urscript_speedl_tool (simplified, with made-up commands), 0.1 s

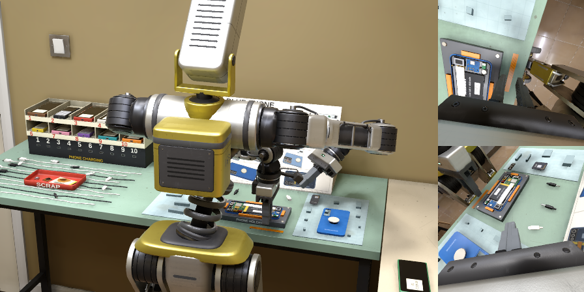R 276 793 1844, -71 64 -28, -37 0 93, 0. L 150 830 1670, 0 100 0, -29 0 -96, 22. Base. Camera 871, 0 34 94, 100 -1 0

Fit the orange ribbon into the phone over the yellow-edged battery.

right: speedl(in_tool([0.000, 0.000, 0.000, 0.00, 0.00, 0.00]), a=5)
right: rq_move(255)
left: speedl(in_tool([0.001, 0.000, 0.069, 0.00, 0.00, 0.00]), a=5)
left: rq_move(204)
set_base([0.000, 0.000, 0.00])
